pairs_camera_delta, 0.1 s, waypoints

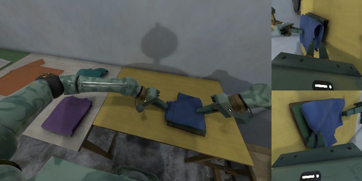R 314 102 472, -59 41 70, -76 -58 -30, 8. L 137 78 488, 83 48 29, -50 40 77, 16. Base. Camera 1263, 0 -63 -77

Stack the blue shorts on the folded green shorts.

R: position x=+1 y=+0 z=-1 grip=-2 | L: position x=-9 y=-6 z=-3 grip=+5 | base forward=+1 left=+0 turn_left=+0.0
